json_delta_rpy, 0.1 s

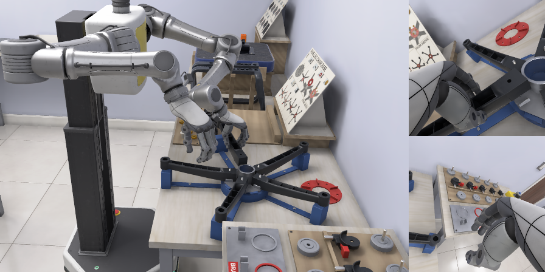R 362 -580 1093, 0 0 -100, 77 -64 0, 39, tips 14 23 134, 25 78 135, 7 79 136, -11 79 131. L 490 -160 889, -1 3 -100, -96 -28 0, 28, tips 15 -29 134, 24 -73 135, 7 -73 135, -11 -73 131. Base. Camera 380 -1512 1620, 0 89 -46, 100 2 4

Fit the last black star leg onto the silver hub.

{"left": {"position": {"x": 0.2, "y": 0.1, "z": -2.3}, "rotation": {"roll": 0.2, "pitch": 0.1, "yaw": 0.0}, "grip": 0.12}}
